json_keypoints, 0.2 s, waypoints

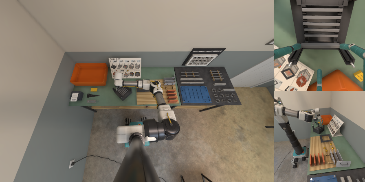R 579 194 918, 19 17 -97, -22 97 13, 106, tips 0 -64 199, 57 36 199, -40 23 200. Base. Camera 37 -5 1975, 39 -2 -92, -7 -100 0
{"arm": {"points": [556.8, 174.0, 1034.3, 592.8, 133.6, 910.1, 565.4, 255.2, 926.2], "thumb": [0.0, -64.1, 199.1], "index": [57.2, 36.2, 199.2], "middle": [-39.8, 23.0, 199.7]}, "base": [0.0, 0.0, 0.000]}

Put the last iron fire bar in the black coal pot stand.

{"arm": {"points": [555.2, 176.6, 1022.9, 591.0, 140.0, 899.0, 564.4, 255.2, 914.8], "thumb": [0.0, -58.1, 200.1], "index": [51.2, 25.2, 200.2], "middle": [-47.8, 28.0, 199.7]}, "base": [0.0, -0.2, 0.000]}
